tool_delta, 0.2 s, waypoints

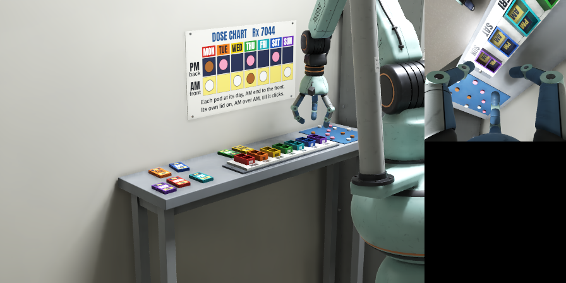R 312 489 1919, 0 100 0, -72 0 69, 64, tips 0 -49 147, 31 18 138, -31 18 138. Base. Camera 1416, 0 28 96, 100 2 0

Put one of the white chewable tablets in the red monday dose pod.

R454497497500499471482t500512492i491494495m509495495 B500500500
